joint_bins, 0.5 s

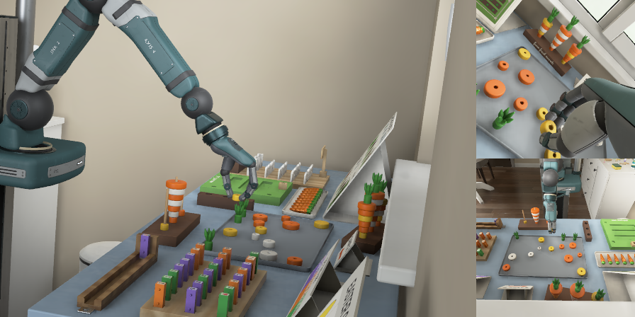R joints 2 23 114 6 0, 611 0 90, 1 0 -100, 100 -3 1, 15, tips 15 32 124, 24 63 125, 7 62 125. Torso joints 487. Base. Camera 1016 -1806 515, -22 96 -18, 97 24 10

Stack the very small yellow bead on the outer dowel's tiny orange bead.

141 66 187 130 129 2 128 128 128 128 128 128 128 128 128 128 128 128 128
